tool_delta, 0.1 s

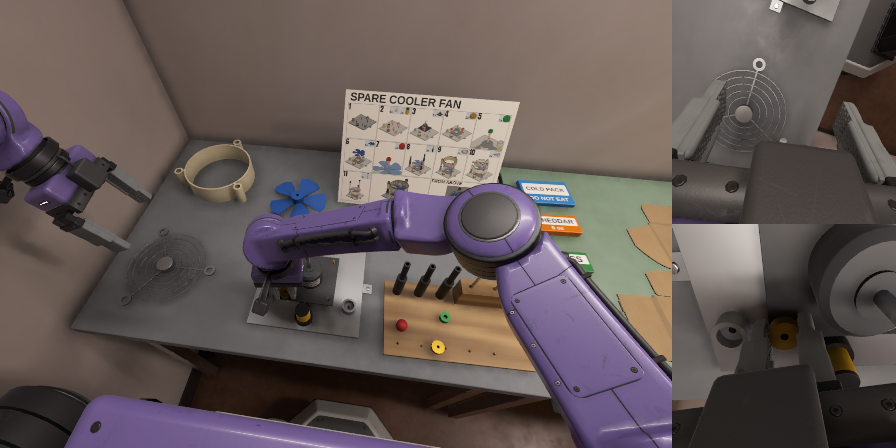R -114 640 279, 0 100 0, 100 0 1, 24. L -348 409 308, 38 93 1, 3 -1 -100, 94. Base. Head 8 54. Camera 682, 0 81 59, 100 0 0

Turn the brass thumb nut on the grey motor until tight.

R501500500500500572494 L500500500 B500500500
